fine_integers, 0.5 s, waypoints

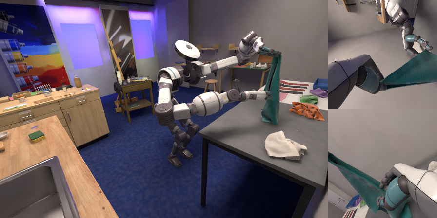R 786 59 1030, 0 98 -20, 100 1 1, 25, tips 22 34 153, 30 80 154, 6 80 154. L 795 128 1274, 92 13 -37, -14 99 0, 0, tips 21 -48 154, 25 -66 155, 6 -62 155. Base. Camera 1107 -1068 1407, -72 57 -41, 65 76 -8
78628,5897,102969,-13462,-13639,-11122,2515,2177,3445,15296,3002,8013,15438,602,7986,15426,79533,12798,127352,-1380,19512,888,0,2077,-4836,15443,2538,-6583,15495,579,-6227,15492,0,0,0

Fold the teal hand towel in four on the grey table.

78616,5896,102980,-13460,-13639,-11123,1060,2092,4108,15300,3000,7234,15444,572,7025,15433,79505,12780,127393,-1368,19510,882,38,2551,-8334,13905,2902,-4394,14545,684,-5137,14889,0,0,0
